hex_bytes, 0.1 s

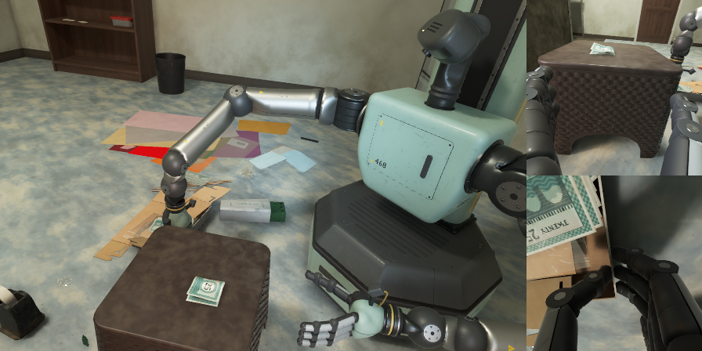R -220 786 829, 1 100 0, 93 -1 -37, 0, tips 0 -9 144, 23 5 146, 0 5 146, -23 6 146. L 147 575 454, -98 1 19, 19 0 98, 126, tips 0 76 145, 23 -74 147, 0 -74 147, -23 -74 147. Camera 841, 4 51 86, 100 -8 0

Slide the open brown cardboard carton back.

7FC7FD7F5800800800FFF8007B683280082981A800826816800821813800800800800800800000800800800800800800800800800800800800
